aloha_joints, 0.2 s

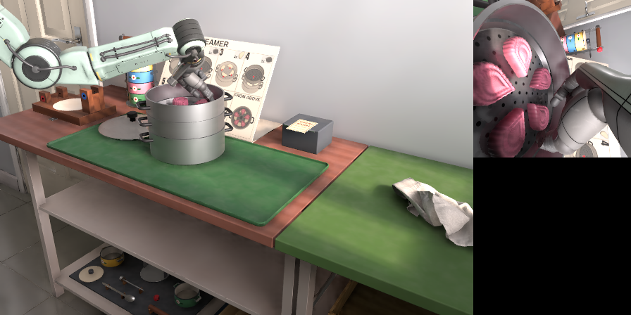R joints 52 34 69 48 -89 -120, 615 -419 160, 51 -27 -81, 47 88 0, 33, tips 20 20 148, 20 92 150, 8 52 89, -14 49 79. Torso joints 763. Camera -498 -1016 558, 83 36 -43, 40 -92 1
[0.902, 0.602, 1.210, 0.831, -1.548, -2.103, 0.28, 0.020, 0.020, 0.148, 0.020, 0.092, 0.150, 0.008, 0.052, 0.089, -0.014, 0.049, 0.079, 0.763]

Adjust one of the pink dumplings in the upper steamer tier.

[0.886, 0.561, 1.337, 0.768, -1.595, -1.912, 0.28, 0.020, 0.020, 0.148, 0.020, 0.091, 0.150, 0.007, 0.053, 0.089, -0.014, 0.049, 0.079, 0.762]
